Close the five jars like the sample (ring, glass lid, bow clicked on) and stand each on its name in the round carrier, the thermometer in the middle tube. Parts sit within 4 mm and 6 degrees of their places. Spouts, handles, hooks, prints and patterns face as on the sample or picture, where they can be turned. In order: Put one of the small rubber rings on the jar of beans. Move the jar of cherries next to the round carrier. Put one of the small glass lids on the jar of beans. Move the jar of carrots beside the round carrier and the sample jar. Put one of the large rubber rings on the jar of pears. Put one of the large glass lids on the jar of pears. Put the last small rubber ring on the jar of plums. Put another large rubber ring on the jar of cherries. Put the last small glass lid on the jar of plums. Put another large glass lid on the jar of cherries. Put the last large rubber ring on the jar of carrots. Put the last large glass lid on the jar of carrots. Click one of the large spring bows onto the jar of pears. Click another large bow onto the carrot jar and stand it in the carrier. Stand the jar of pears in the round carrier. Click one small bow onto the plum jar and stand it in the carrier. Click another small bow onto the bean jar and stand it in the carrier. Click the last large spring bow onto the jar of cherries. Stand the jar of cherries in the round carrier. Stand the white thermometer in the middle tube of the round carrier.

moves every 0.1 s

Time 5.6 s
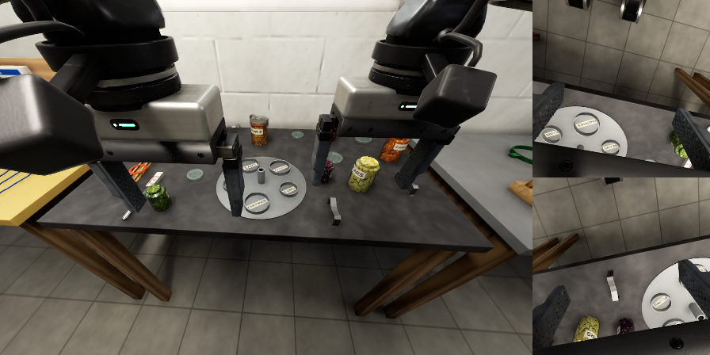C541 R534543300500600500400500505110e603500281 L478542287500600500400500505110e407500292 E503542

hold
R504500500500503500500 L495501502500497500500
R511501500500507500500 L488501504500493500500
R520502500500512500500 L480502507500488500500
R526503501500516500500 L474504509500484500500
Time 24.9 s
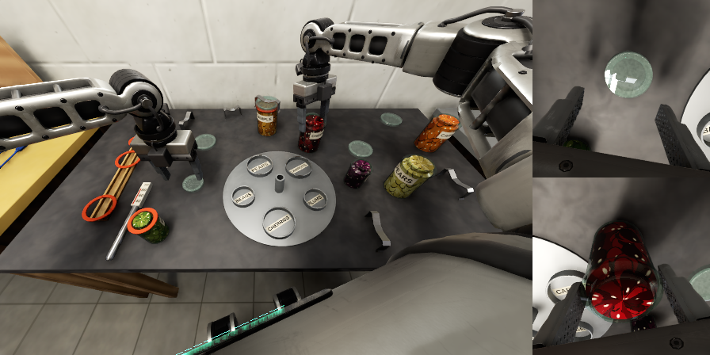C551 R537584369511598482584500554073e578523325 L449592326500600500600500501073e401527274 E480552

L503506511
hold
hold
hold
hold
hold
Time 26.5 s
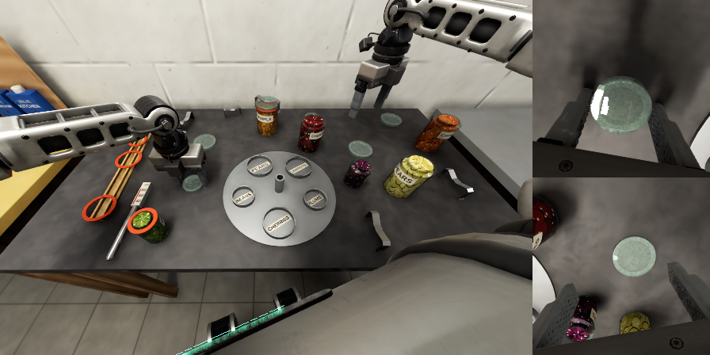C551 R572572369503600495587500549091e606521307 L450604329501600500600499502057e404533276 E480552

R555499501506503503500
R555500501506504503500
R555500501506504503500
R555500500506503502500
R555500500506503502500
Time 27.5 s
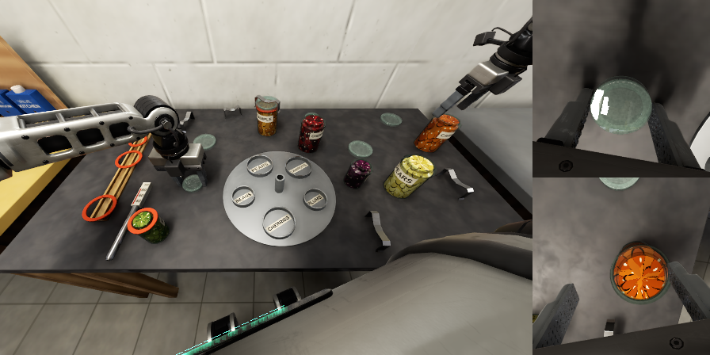C551 R631572370493598517592500538091e618525291 L450604329501600500600499502057e404533276 E480552

R515500501
hold
R500500501
hold
hold
R499508500 L499491498
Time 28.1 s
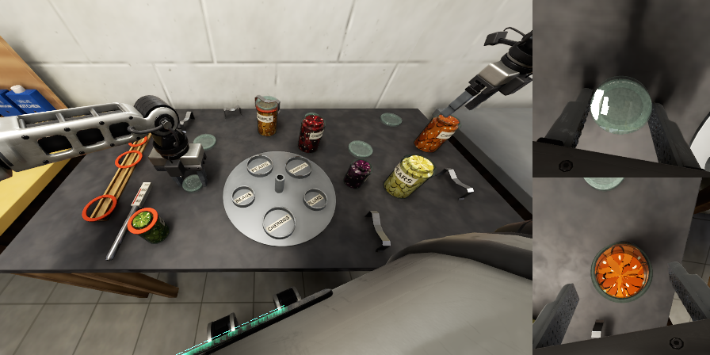C551 R637572370492598519593500537091e618525292 L450604329501600500600499502057e404533276 E480552

R499516500 L498480493
R500521499 L495470485500501500500
R500522499 L493465478
R500520500 L490465472500501500500
R500516500 L489467468499501501500
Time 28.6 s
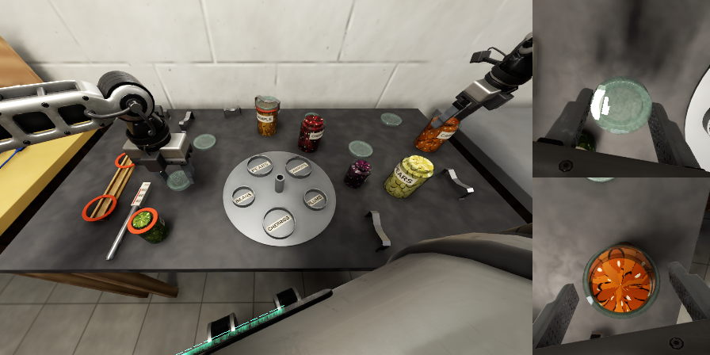C551 R637582370493598519593500537091e618527291 L446589320501600501600499501057e396525269 E480552

R500508500501500500500 L488472465499502500500
R500502500501500500460 L488479462
R500500500500500500460 L486487459500501500500
R500500500500500500460 L486494460
R500500500500500500490 L489498468499502500500
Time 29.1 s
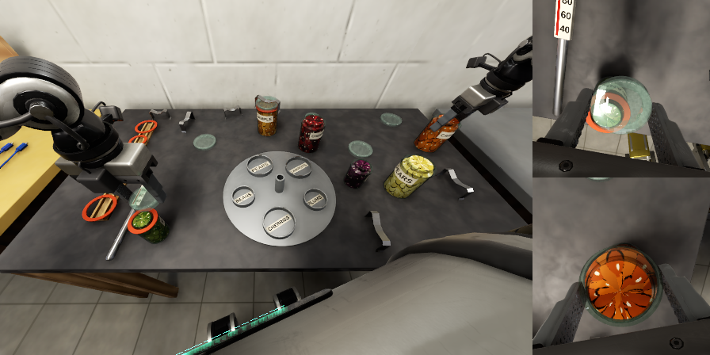C551 R637584370492598520593500537074e618527291 L440579302500600501600500498057e384520253 E480552

R500500500500500500490 L493499478e492497483
R500500500500500500490 L497500489
L499500496
hold
hold
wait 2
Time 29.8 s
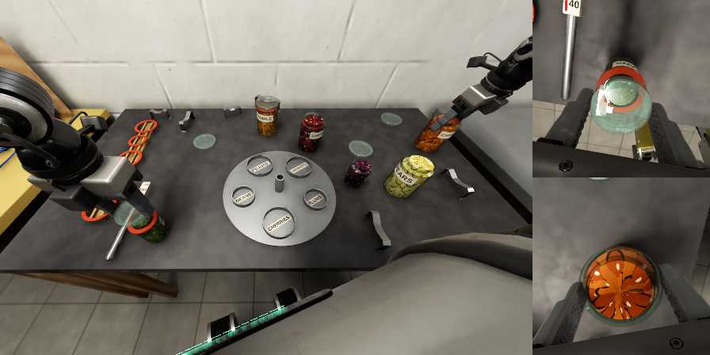C551 R637584370492598520593500537074e618527290 L438578293500600500600500497057e381519248 E480552

R493489500 L500509501
R484478500 L500517501500500501500
R468473500500499501500 L499517500
R455473499500498501500 L499513499
R449475499501498500500 L500507499
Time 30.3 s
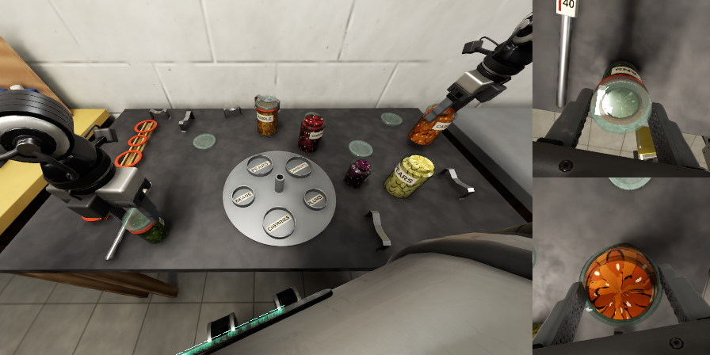C551 R624575370492598519592500538074e620526288 L437585294499600500600500497057e381522249 E480552

R447478499501498500500 L500503499500500500513
R447480499500498500500
R447480499500498501500 L500500500
R447480499500498501500
R447480499500498500500e492491514 Le500500499
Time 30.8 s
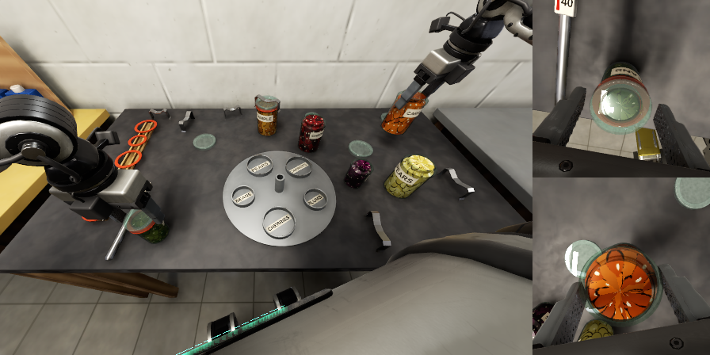C551 R599565369491598519591500541074e618525290 L438586294499600500600501497070e382523249 E480552

R447480499500498500500e489489516
R447480499500498500500e488490518
R448481498500498500500e486490519
R447481498500497501500
R447483499
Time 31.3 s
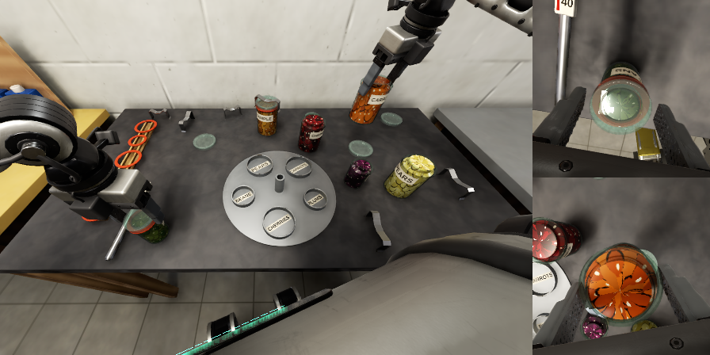C551 R570556368491598518590500544074e611519300 L438585294499600500600501497070e382523249 E480552

R446486499500498500500
R446489499500498500500
R445491499500498500500
R445493498501498500500e470487522
R445493498501497500500e467486521
